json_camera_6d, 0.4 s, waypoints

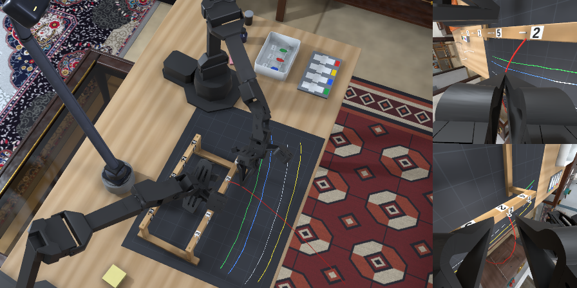R 0 114 1487, 55 0 84, 36 -90 -24, 30. L 79 113 1481, -23 93 28, 37 -18 91, 0. Camera 1469, 0 -51 -86
{"right": {"position": [0.000, 0.114, 1.487], "rotation": [-0.758, -0.429, 0.492, 0.357, -0.904, -0.236], "gripper": 0.030}, "left": {"position": [0.079, 0.113, 1.481], "rotation": [-0.898, -0.314, 0.307, 0.373, -0.176, 0.911], "gripper": 0.000}}

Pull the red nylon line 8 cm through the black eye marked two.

{"right": {"position": [0.000, 0.114, 1.487], "rotation": [-0.758, -0.429, 0.492, 0.358, -0.903, -0.236], "gripper": 0.030}, "left": {"position": [0.074, 0.109, 1.475], "rotation": [-0.893, -0.315, 0.322, 0.384, -0.159, 0.910], "gripper": 0.000}}
